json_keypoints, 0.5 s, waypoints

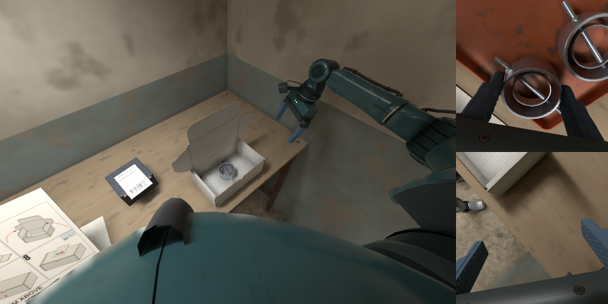R 513 -334 159, 1 31 -95, 100 -4 0, 110. L 392 628 34, -1 -2 -100, 85 -53 1, 63. Base. Camera 103 -19 613, 61 -16 -78, -25 -97 0
{"right": {"points": [511.6, -371.3, 273.5, 448.1, -331.4, 159.5, 578.0, -336.5, 159.5]}, "left": {"points": [392.6, 630.9, 153.5, 427.1, 606.4, 33.8, 356.6, 650.5, 33.3]}, "base": [0.0, 0.0, 0.000]}

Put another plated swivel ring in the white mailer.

{"right": {"points": [511.3, -371.6, 273.7, 447.9, -331.6, 159.7, 577.8, -336.8, 159.7]}, "left": {"points": [428.1, 574.8, 212.0, 457.5, 551.5, 92.2, 397.5, 593.7, 91.8]}}
